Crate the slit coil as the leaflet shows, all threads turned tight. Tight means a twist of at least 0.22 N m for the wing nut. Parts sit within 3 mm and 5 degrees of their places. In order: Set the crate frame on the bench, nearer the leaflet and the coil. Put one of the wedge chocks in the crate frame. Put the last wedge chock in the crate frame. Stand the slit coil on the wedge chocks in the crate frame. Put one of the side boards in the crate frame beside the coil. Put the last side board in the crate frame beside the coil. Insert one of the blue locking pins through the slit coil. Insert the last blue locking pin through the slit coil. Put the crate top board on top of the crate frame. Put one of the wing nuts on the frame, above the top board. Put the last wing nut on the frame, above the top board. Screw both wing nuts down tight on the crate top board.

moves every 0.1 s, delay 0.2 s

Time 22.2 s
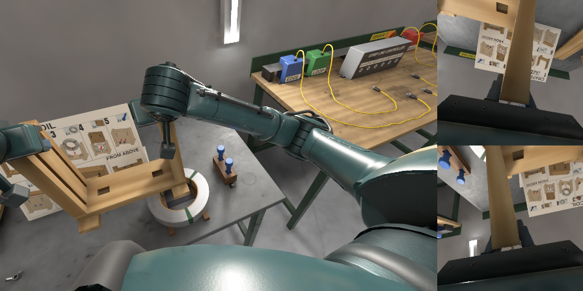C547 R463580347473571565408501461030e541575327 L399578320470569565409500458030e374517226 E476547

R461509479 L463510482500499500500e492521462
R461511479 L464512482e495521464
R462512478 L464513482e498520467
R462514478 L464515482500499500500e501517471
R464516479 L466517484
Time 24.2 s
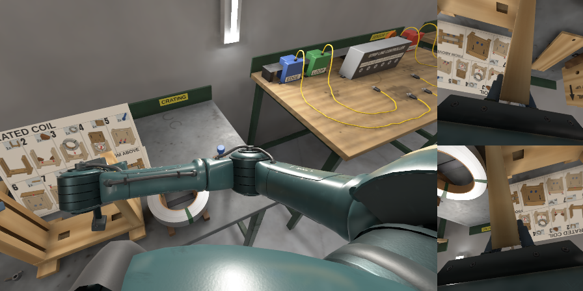C547 R430612330473571565408501461033e516584311 L367611303470569566409499459032e370540200 E476547

hold
R501502501500500500500 L500501501
hold
hold
R501500500
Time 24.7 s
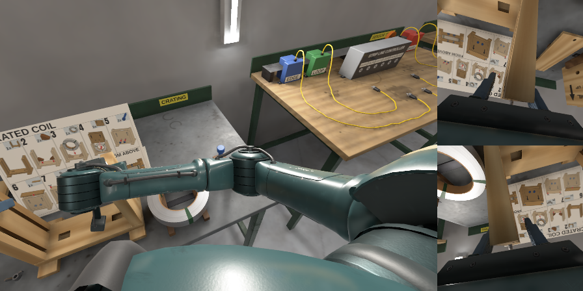C546 R430612330472571565408500461060e517585312 L367610304469569565409499458060e370540201 E476547

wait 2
R503492493 L504492492
R507484486 L507483484
R509479480 L509477479
R510477480 L510474479
R515472482e499494504 L510467483503499498500
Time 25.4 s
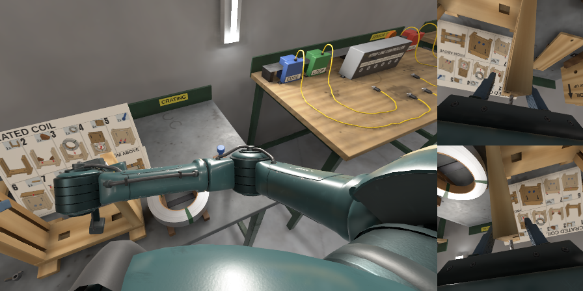C546 R432607326472571565408500461060e517584312 L369606299469569565409499458060e371539194 E476547

R522468486 L510458489508498495500
R531468499 L510452501513497489500
R538470513 L511450513516495482500
R541472520e530490522 L515452521517495476500
R542473521e534476530 L518456522516495473500
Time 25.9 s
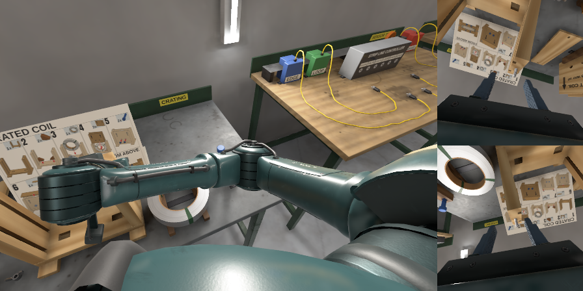C546 R444592321472571565408500460060e522582317 L375585295475563573412516456060e375540181 E476547

R543474521e539470531 L519461520514496470500
R545477522e544473525 L520465519512497468500
R546482523e551472521 L519470518510497468500
R547487523500500499500e559466518 L518473518508497468500
R548491523e564464511 L517475517507497467500
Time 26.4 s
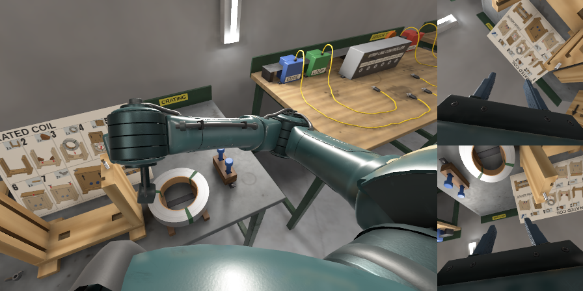C546 R466578331472571565408499460060e544569330 L384563305498549587439569460060e374538183 E476547

R548495523e566474500 L516476516506497467503
R548498523e564486489 L513479516505497467500
R548499523e565489482 L511480516504497467500
R548500524 L508482516503497466500
R548500524 L505483515503496466500
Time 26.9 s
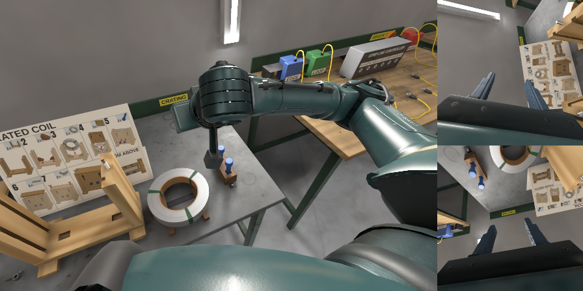C546 R492574344472571565408500460060e579557329 L393551314518532593493595468063e372536189 E476547

R548500524 L502485515502495467500
R548501523 L500487515502495467500
R546501523 L497489515501495467500
R543501522 L494492515501494467500
R534500518 L491494515500494467500
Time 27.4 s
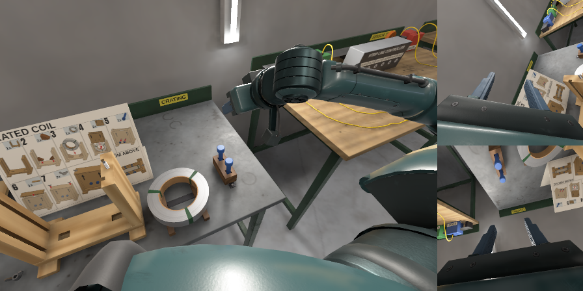C546 R518574356472571565408500460060e608547310 L394542323525513596553581475063e370536196 E476547

R524500513 L489496514500494467500
R512500507 L486498513500493468500
R504500502 L484500512500492468503
Re500499500 L481502509500492467500e499512507
L478505507500492467500e500514503
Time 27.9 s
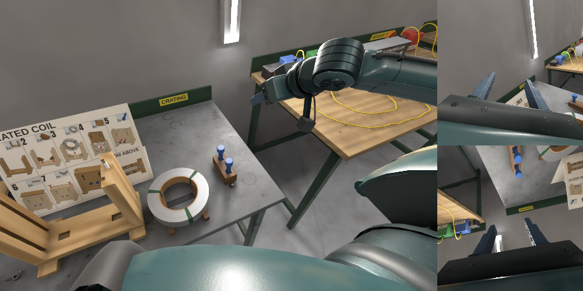C546 R531574363472571565408500460060e616541300 L389540330517499599592535484063e369538202 E476547

L474508503500491468500
L472508500501490468500
L469512496501490468500
L468513493501490471500
L479509494500493482500
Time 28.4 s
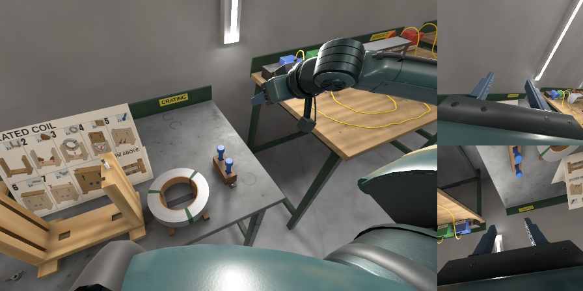C546 R531574363472571565408500461060e616540300 L376543332498493600597475500066e370545202 E476547

hold
hold
L501500501500500500500
L498502499500499498500
L484509494500495487500
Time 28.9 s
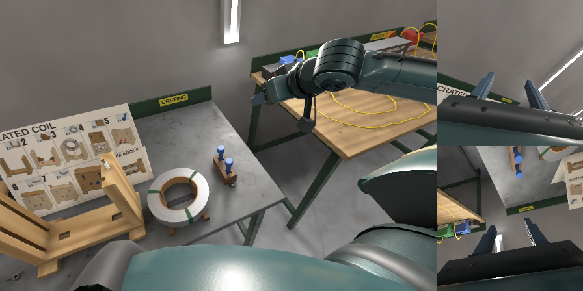C546 R531574363472571565408500461060e616541300 L369546330488494599589454507066e370545201 E476547

L469517488501490476500
L461524483501486471500
L460528479501485469500
L461530477502484470500
L461533475502483471500
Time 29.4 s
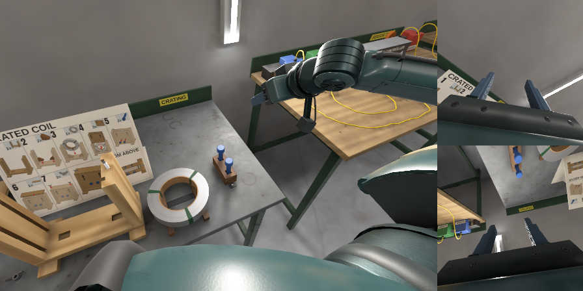C546 R531574363472571565408500460060e616541300 L356554325472500596565426519066e371546196 E476547

L462536472502482471500
L463538470502482471500
L467540468502481472500
L470542467501481474500
L473544466501481474500
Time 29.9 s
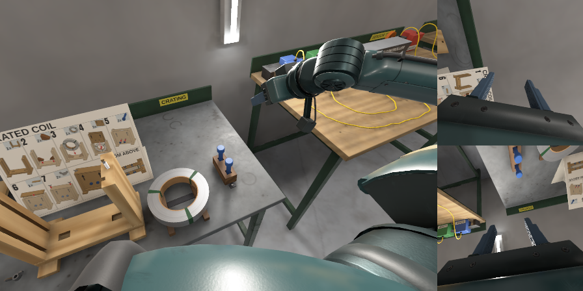C546 R531574363472571565408500460060e616541300 L336573310448518583509404526066e372545191 E476547

L476545465501481474500
L481546464501480475500
L485547463501479475500
L490548462501479475500
L495548462501479474500
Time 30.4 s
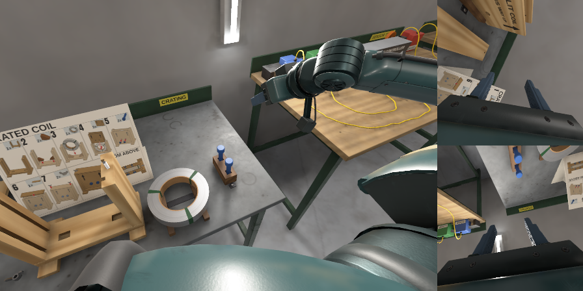C546 R531574363472571565408500461060e616541300 L323597291436544563456412517066e373545188 E476547

L500548463502479474500
L506548464502480474500
L513547466501480473500
L519544469502481472500
L526541475503483472500
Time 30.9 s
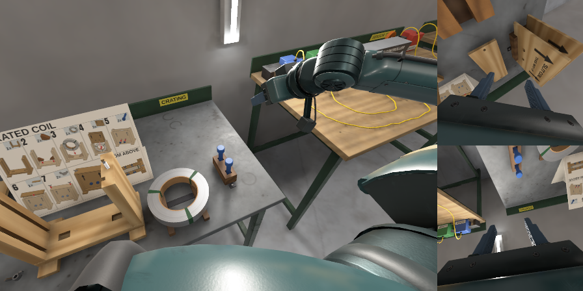C546 R531574363472571565408500461060e616541300 L323623271444572541418443489066e373545186 E476547

L529535480504485474500
L530527487505489477500
L527520492505492481500
L521513496504495486500
L515509498503497490500
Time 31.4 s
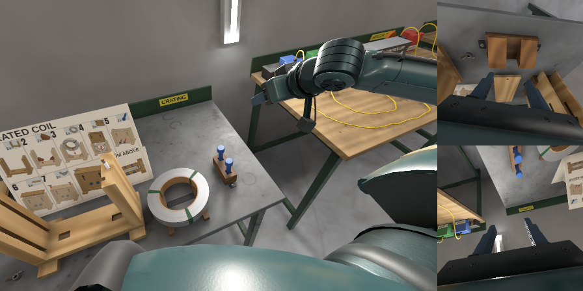C546 R531574363472571565408500461060e616541300 L337641261473589536408487462066e374546185 E476547

L508505499
hold
hold
hold
hold
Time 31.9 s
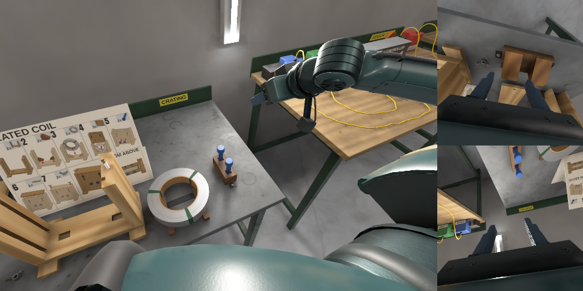C546 R531574363472571565408500461060e616541300 L342645260482590539409499459066e374546185 E476547

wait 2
L498508503500499499500
L496517507e497510513
L495523509500499500500
L494523511500499500500
L497522507
L497516506
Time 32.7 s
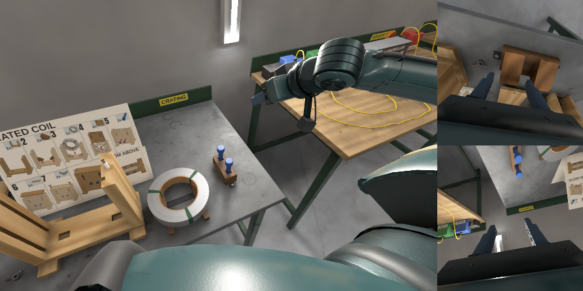C546 R531574363472571565408500461060e616540300 L340653264482591538410500457066e373552192 E476547

L497513505
L497511505
L499507503
hold
hold
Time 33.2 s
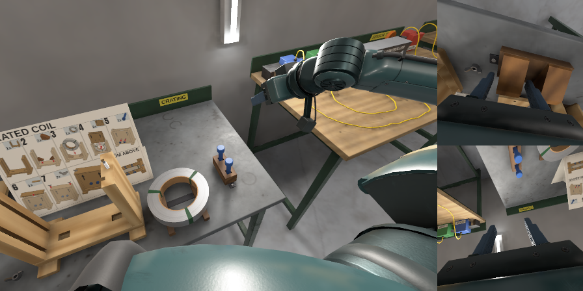C546 R531574363472571565408500461060e616541300 L339660266482591538410500457066e373557197 E476547

L500500500
L500500500500499500460
L500500500500499500460
L500500500500500500460
L500500500500500500460
L500500500500500500460
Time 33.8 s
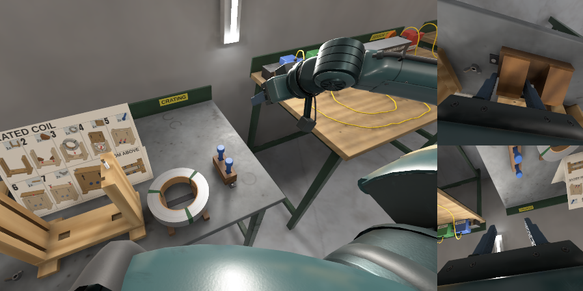C546 R531574363472571565408500461060e616541300 L339660266482591538410500456045e373557197 E476547

L500500500500500500490
L500500500500500500490
L500500500500500500490
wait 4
L500490500
L501480500
L508473500
L518473499
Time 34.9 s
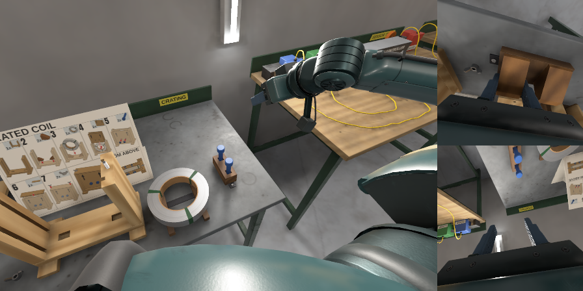C546 R531574363472571565408500461060e616541300 L339657266482591538410500456043e373555195 E476547

L534481497
L548492497500501500500
L555497499499505500500
L553498502498510500500
L553498506497518500500
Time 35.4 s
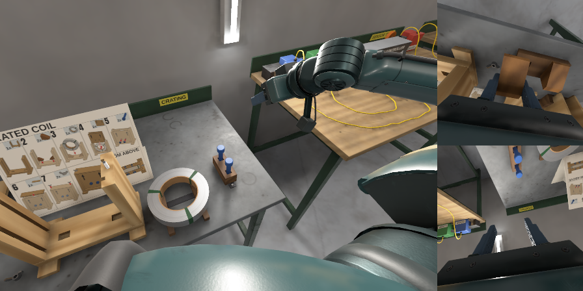C546 R531574363472571565408500461060e616541300 L355648265482591538409500458043e373548188 E476547

L554498511496525500500
L553498519495528500500
L551498526496529500500
L548498532497530499500
L544499536498530499500e498517537
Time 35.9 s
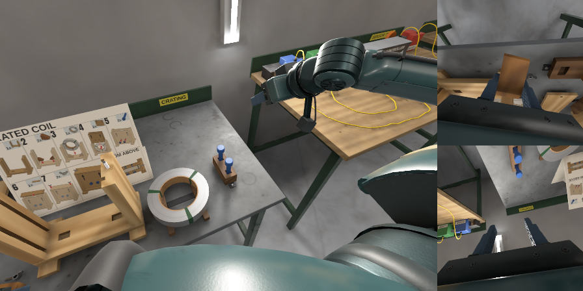C546 R531574363472571565408500461060e616541301 L384647272496593536400497496043e372553193 E476547

L539498541499529498500
L534498544499529498500
L530498547500530498500
L526498549502530498500
L524498550502529497500
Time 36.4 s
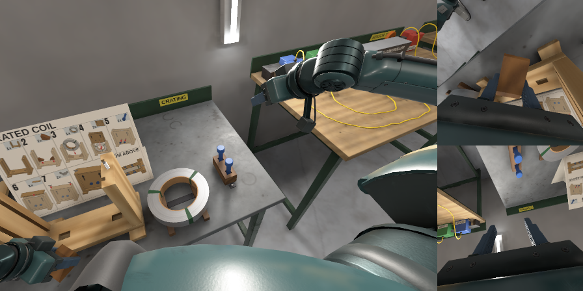C546 R531574363472571565408500461060e616541300 L407646296519594528416501554043e373563216 E476547

L521498549503527497500
L518497543503524497500
L515497535503520497500
L511498526503515497500
L507499518502510498500
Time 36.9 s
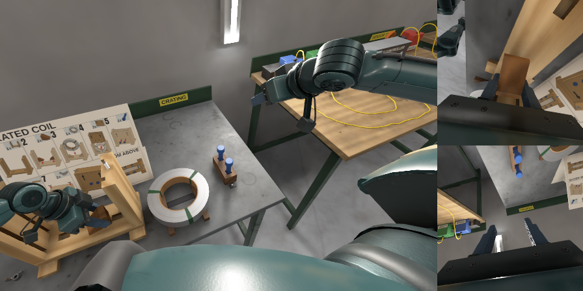C546 R531574363472571565408500461060e616541300 L417645318534592520446501584043e382569240 E476547

L503500509501506500500
hold
hold
hold
hold
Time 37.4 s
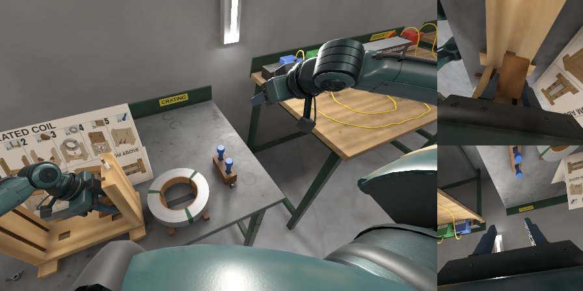C546 R531574363472571565408500461060e616541300 L419645325538591517458500591043e385570245 E476547

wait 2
E508499
E531498
E564495
E597493
E618491
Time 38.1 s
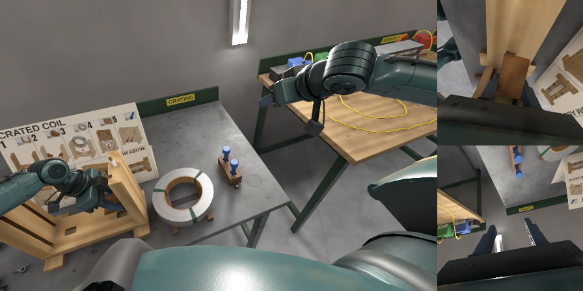C546 R552575357482571569403500475060e626541281 L435645336541591511473500596043e388571263 E484546

E623490
E610491
E580494
hold
hold
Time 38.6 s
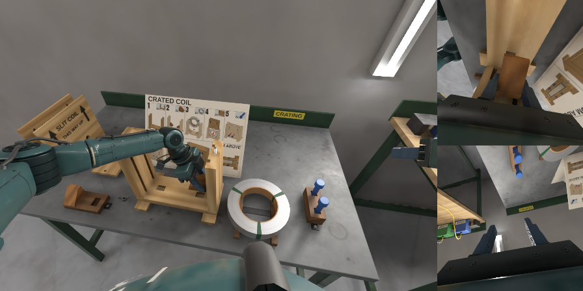C543 R609575312520571568404500528060e634542210 L498646354541591489526500597043e421571315 E515544

hold
hold
hold
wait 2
L500507497
L500514494
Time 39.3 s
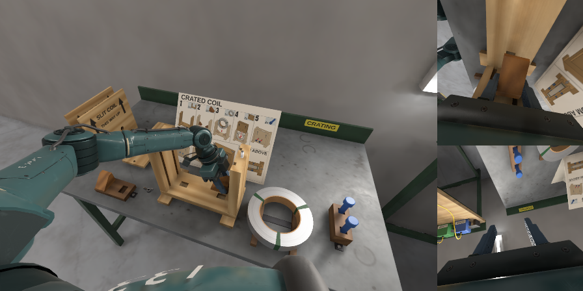C543 R615575305525571566406500535060e633542201 L507646354540591486532500595043e427572320 E519543

L500517493501501500500
L499515495
L499513497
L500510499
L500508500e505501502
